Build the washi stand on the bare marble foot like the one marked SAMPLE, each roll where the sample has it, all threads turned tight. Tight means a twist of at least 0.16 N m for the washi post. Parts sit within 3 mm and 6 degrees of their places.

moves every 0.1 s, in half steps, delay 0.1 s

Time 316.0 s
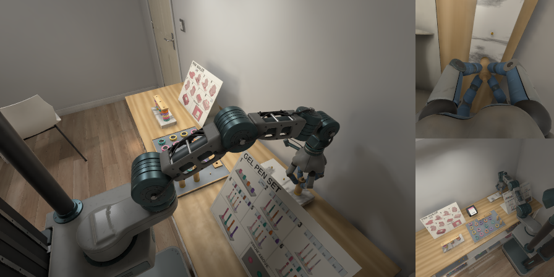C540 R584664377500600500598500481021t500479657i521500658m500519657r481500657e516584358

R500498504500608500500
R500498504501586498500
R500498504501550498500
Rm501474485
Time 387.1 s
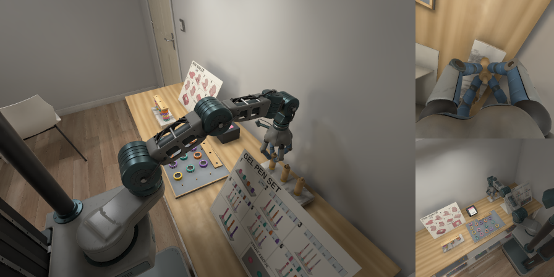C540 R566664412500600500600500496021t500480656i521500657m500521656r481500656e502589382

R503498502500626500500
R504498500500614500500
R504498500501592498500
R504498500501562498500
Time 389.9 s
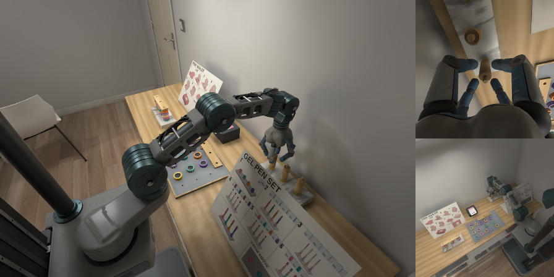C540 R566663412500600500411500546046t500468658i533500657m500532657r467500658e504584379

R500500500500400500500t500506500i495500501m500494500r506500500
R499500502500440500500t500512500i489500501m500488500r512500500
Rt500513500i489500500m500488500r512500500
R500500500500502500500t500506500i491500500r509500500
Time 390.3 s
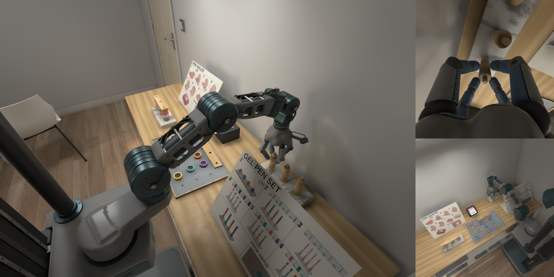C540 R567663412500600500400500490031t500476658i526500658m500526658r474500658e505583378

R500500500500514500500t500505498i492500497m500493497r507500497
R500500500500544500500t500509494i486500492m500485492r514500492
R500500500500578500500t500515492i479500488m500477487r522500487
R500498500500606500500t500512494i483500491m500481490r519500490
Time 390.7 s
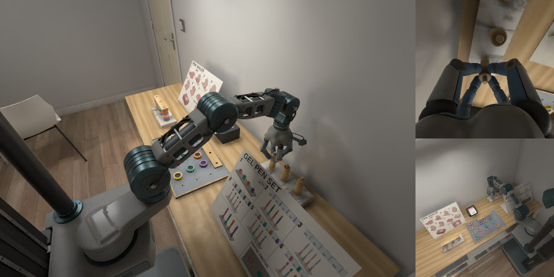C540 R566664412500600500401500511022t500480657i520500656m500521657r479500657e505583378

R500498500500618500500t500513494i481500490m500479489r520500489e491510508
R500498500500624500500t500514492i478500487m500477486r522500487
R500496500500626500500t500515492m500476486r523500487
R502496501500626500500
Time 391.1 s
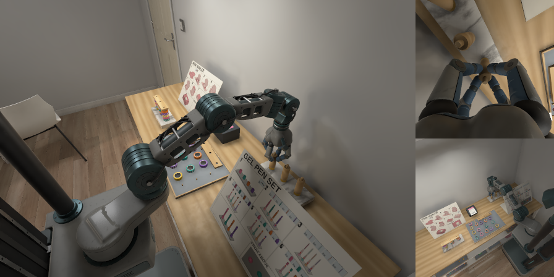C540 R566664412500600500442500581021t500481656i520500656m500521657r480500656e504585379

R502496501500626500500
R502496501500626500500e494512506
R502496501501626498500
R502496501501626498500
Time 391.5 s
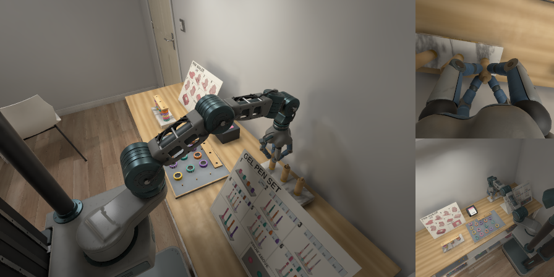C540 R566664412500600500527500596021t500481656i520500656m500521656r480500656e503586380

R503496499500626500500e497512505
R503496499500624500500
R503496499500626500500
R503496499501626498500
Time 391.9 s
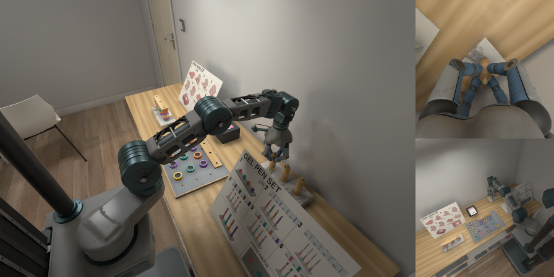C540 R566664412500600500592500539021t500481656i520500656m500521656r480500656e502588381

R503496499501626498500e497514505
R503496499500626500500
R504496498502624501500
R504496498501614498500
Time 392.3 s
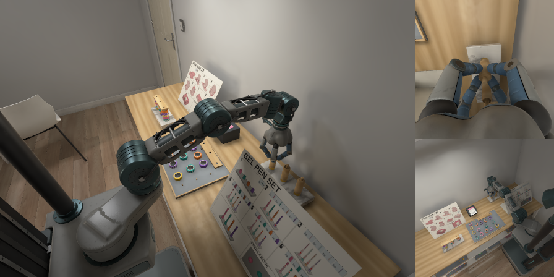C540 R566664412500600499588500452021t500481656i520500656m500521656r480500656e501591382

R503496499501598498500
R504496498500562500500
hold
hold
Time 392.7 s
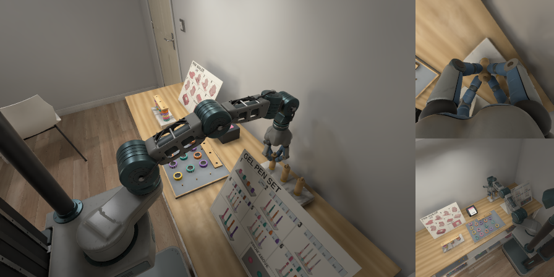C540 R566664412499600499548500412021t500481656i520500656m500521656r480500656e501592382

hold
R501496498501498498500t500507497i489500495m500487494r512500494
R501494498501488498500t500501500i499500500m500501500r499500500
R502494497501456498500t500498500i502500500m500502500r498500500e498498499
R502496497500420500500t500496500i504500500m500504500r496500500
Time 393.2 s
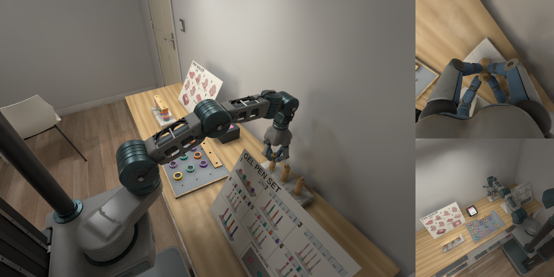C540 R566664412500600500550500413022t500480657i521500657m500522657r479500657e501591382

R501498498500394500500t500490500i510500500m500509500r491500500
R501500498499380502500t500489500i511500500r490500500
R500500500500376500500i508500500m500507500r493500500
R499500502500374500500t500497500i504500500e499494497
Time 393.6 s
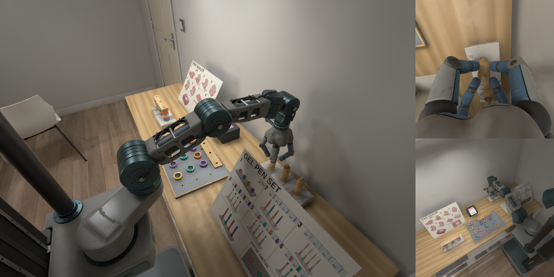C540 R567663411500600500593500465039t500470657i529500657m500529657r471500657e502590382

R497500501498374499500i501500501
R497500501498374499500r500500501
R500500500500374500500
R501500498500376500500
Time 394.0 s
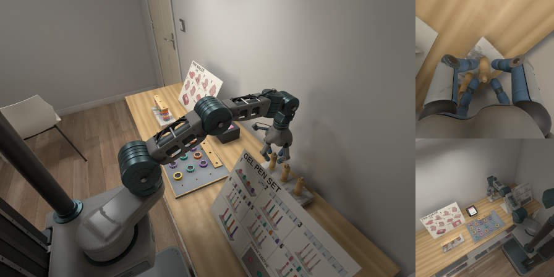C540 R566663412500600500591500541046t500467657i532500657m500532657r468500657e502588381

R500500500498376499500m500500501e502496501
R499500502498374499500
R500500500498374499500
R501500498499374502500
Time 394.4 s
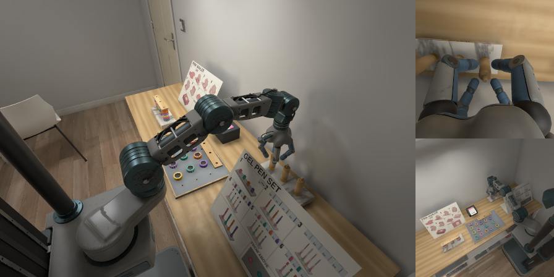C540 R566663412500600500514500599046t500467657i532500658m500532658r468500658e502586381

R501498498500376500500
R500500500500376500500
R500500500500374500500e502496497
R500500500498376499500
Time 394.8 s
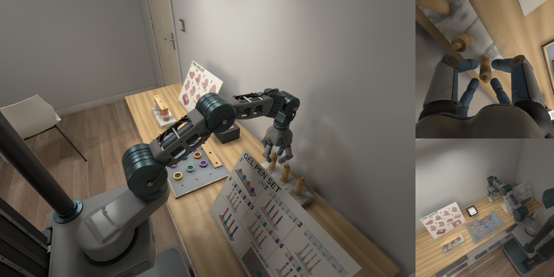C540 R567663412500600500431500573046t500467657i532500658m500532658r468500658e504584379

R499500502500384500500
R498498499500400500500t500505501i494500500m500493500r507500500
R501500498500440500500t500511501i488500500m500487500r513500500
Rt500511501i488500500m500487500r513500500
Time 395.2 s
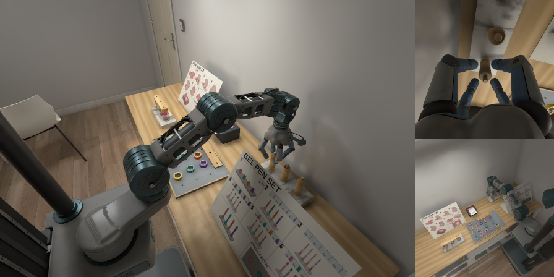C540 R566663412500600500400500507046t500467657i532500658m500532658r468500658e505583378

R500500500500502500500t500507499i494500499m500497499r503500499
R501500498500514500500t500505497i493500496m500492496r508500496
R501500498500544500500t500509495i484500492m500483491r517500491
R500500500501578498500t500515492i476500487m500473485r527500485
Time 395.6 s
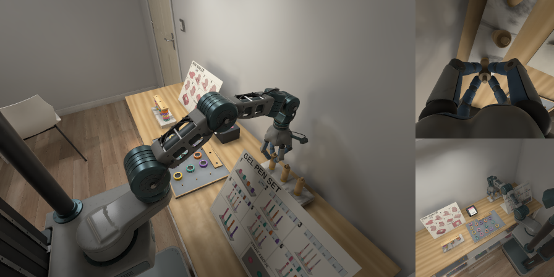C540 R566663412500600500400500494025t500479657i521500657m500523658r478500658e505583378

R500498500501606498500t500514492i476500487
R500498500500620500500i477500487e492512509
R502498501500624500500
R502498501500626500500t500513493
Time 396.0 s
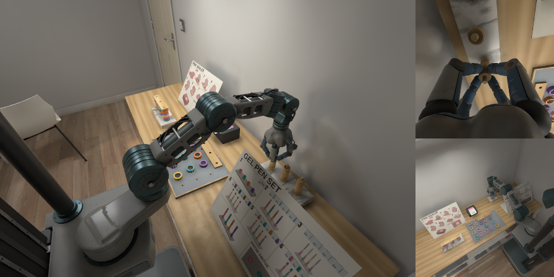C540 R566664412500600500418500558021t500480656i520500656m500521657r480500657e504584379

R502498501500626500500
R502498501500626500500
R502496501500626500500e494512506
R503496499501626498500
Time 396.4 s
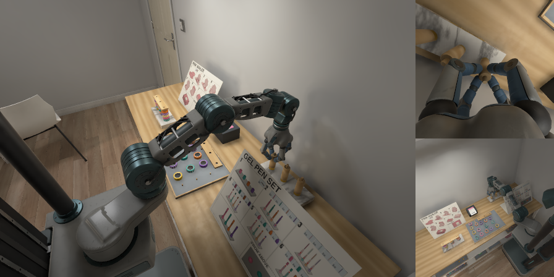C540 R566664412500600500494500600021t500480656i520500656m500520657r480500657e503586380

R503496499501624498500
R503496499500624500500
R503496499500626500500e497514505
R503496499500626500500
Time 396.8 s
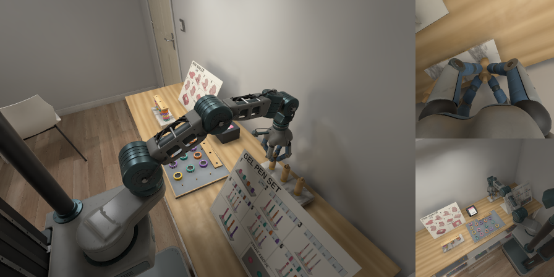C540 R566664412500600500574500567021t500480656i520500656m500520657r480500657e502587381

R503496499501626498500
R503496499500626500500
R503496499500626500500e501512503
R503496499503624499500
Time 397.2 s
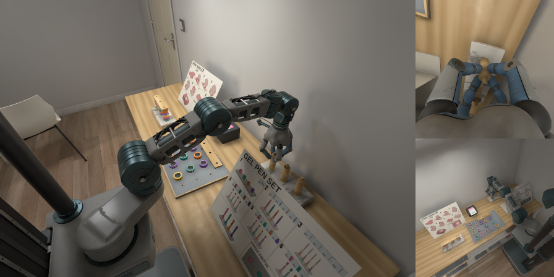C540 R566664412500600499599500484021t500480656i520500656m500520657r480500657e501590382

R503496499501614498500
R503496499500598500500e497512501
R503496499500560500500
R501496498501524498500
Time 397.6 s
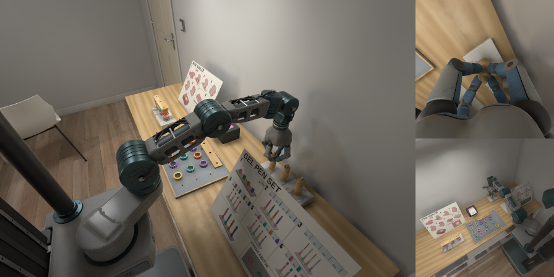C540 R566664412500600499557500418021t500480656i520500656m500520657r480500657e501592383

hold
hold
R501496498500496500500t500510496i482500491m500481490r520500490
R501496498500488500500t500503499i494500497m500493497r507500497
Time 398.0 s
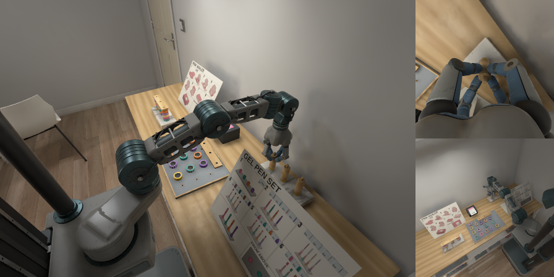C540 R566664412500600500547500412021t500480656i520500656m500520657r480500657e500592383

R501496498500456500500t500499500i501500500m500501500r499500500
R501496498500420500500t500497500i503500500m500503500r497500500
R501496498500394500500t500495500i505500500m500505500r495500500e502492497
R501498498500380500500t500490500i511500500m500511500r489500500
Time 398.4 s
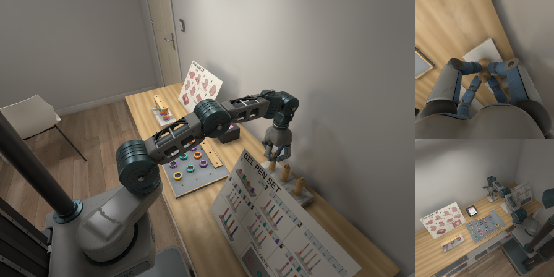C540 R566663412500600500571499429025t500478656i522500657m500522657r477500657e501591382

R500500500500374500500t500489500i509500501m500509500r491500500
R500500500500374500500t500494501
R498502499499376502500e504496498
R499500502499374502500
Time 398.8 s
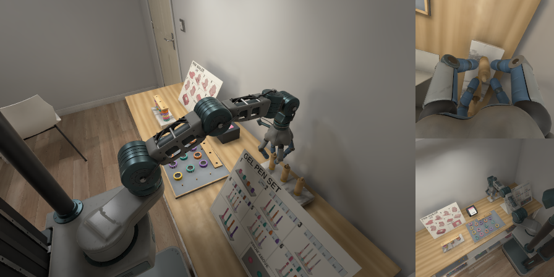C540 R567663411500600500600500509046t500467657i531500657m500531657r468500657e502589381

R500500500498374499500i501500500
R501500498498374499500
R500498500500376500500e502494497
R500500500500376500500
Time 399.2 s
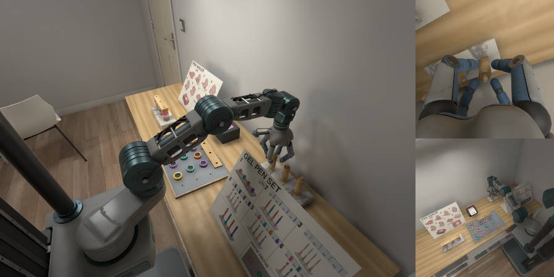C540 R567663412500600500555500583046t500467657i532500657m500532657r467500657e502587381

R500500500500374500500
R497500501498374499500
R500500500498376499500
R500500500500376500500
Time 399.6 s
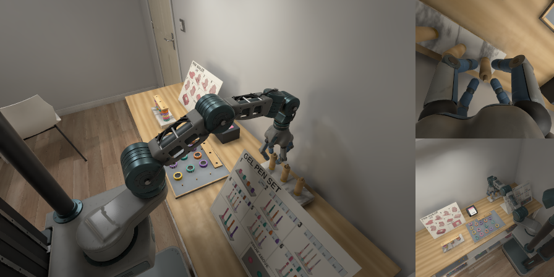C540 R567663412500600500469500595046t500467657i532500657m500532657r467500657e503585380

R500498500500374500500e505496496
R501500498500376500500
R499500502500384500500
R500500500500400500500t500506500i494500500m500495500r506500500
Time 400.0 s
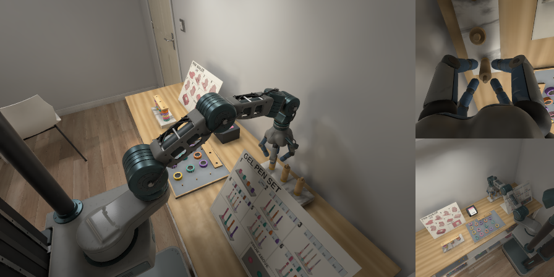C540 R567663412500600500411500546046t500467657i532500657m500532657r467500657e504584379

R501500498500440500500t500512500i488500500m500489500r512500500
Rt500512500i488500500m500489500
R500500500500502500500t500510500i489500500m500489500r511500500
R500500500500514500500t500504498i493500497m500494497r507500497
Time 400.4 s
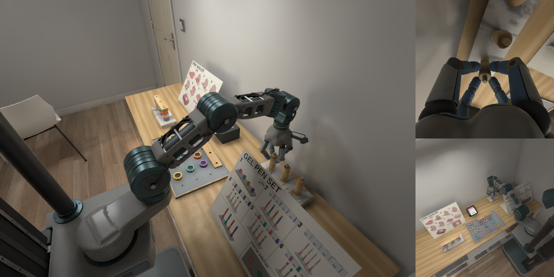C540 R566663412500600500401500490028t500477658i523500658m500524657r476500658e505583378

R500500500500544500500t500509495i485500492m500485492r515500492
R500502500500578500500t500515490i476500485m500476485r524500485
R500498500500606500500t500516491i475500485m500475485r525500485
R500498500500618500500t500515492i476500486m500476486r524500486e492510509
